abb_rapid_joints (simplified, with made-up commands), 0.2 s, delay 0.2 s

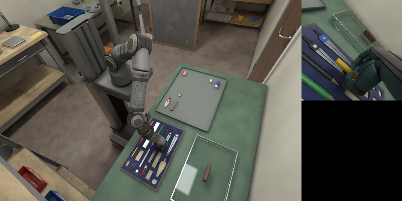R joints 3 50 -45 108 -78 -48 68, 456 -249 44, 0 1 -100, 100 -4 0, 2, tips 15 28 90, 16 47 91, 6 37 55. Torso joints 566. Base. Camera 628 -493 799, -37 49 -79, 87 49 -11
MoveAbsJ [3.4,50.0,-45.3,107.9,-77.6,-47.8,67.7], v10, fine, tool0;
g_MoveTo 1.9;
Set_thumb [14.6,27.5,89.7];
Set_index [15.8,47.0,91.4];
Set_middle [5.8,37.0,54.7];
Set_torso [565.8];
Set_base [0.0,0.0,0.0];

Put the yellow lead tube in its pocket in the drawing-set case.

MoveAbsJ [14.9,58.5,-44.1,97.7,-78.3,-53.3,66.1], v300, fine, tool0;
g_MoveTo 0.0;
Set_thumb [15.2,30.9,88.3];
Set_index [16.1,43.8,89.8];
Set_middle [5.7,37.0,55.5];
Set_base [0.1,-0.1,0.0];
